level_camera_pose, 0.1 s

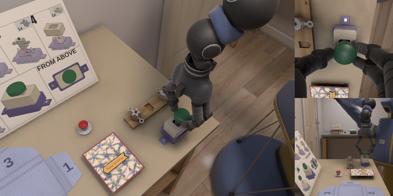R 129 569 364, -1 100 -1, 67 0 -75, 34, tips 0 -29 176, 15 28 177, -15 28 178. Base. Camera 665, 5 81 59, 100 -6 0
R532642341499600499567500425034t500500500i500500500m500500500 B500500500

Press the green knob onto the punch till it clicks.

R532642341499600499567500425020t500518494i500486496m500486496
